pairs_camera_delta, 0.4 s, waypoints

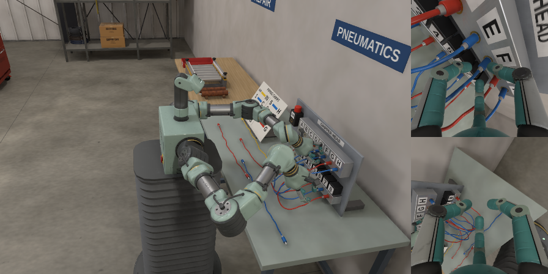R 389 212 1182, 57 63 53, -80 58 17, 32, tips 0 -24 146, 21 12 147, -20 12 147. L 545 94 1520, 76 45 47, 62 -73 -30, 32, tips 0 24 147, 21 -12 147, -21 -12 146. Base. Camera 1112, 4 -85 -52

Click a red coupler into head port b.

R: position x=+0 y=+0 z=+0 rotation rx=-0.1 ry=+0.0 rz=+0.0 grip=-1 thumb thumb_x=+0 thumb_y=+0 thumb_z=+1 index index_x=+0 index_y=+0 index_z=+0 middle middle_x=+0 middle_y=+0 middle_z=+0 | L: position x=-59 y=-37 z=-5 rotation rx=+0.2 ry=-4.5 rz=-2.8 grip=+1 thumb thumb_x=+0 thumb_y=-1 thumb_z=+0 index index_x=+0 index_y=+0 index_z=-1 middle middle_x=+1 middle_y=+0 middle_z=+0 | base forward=+0 left=+0 turn_left=+0.0
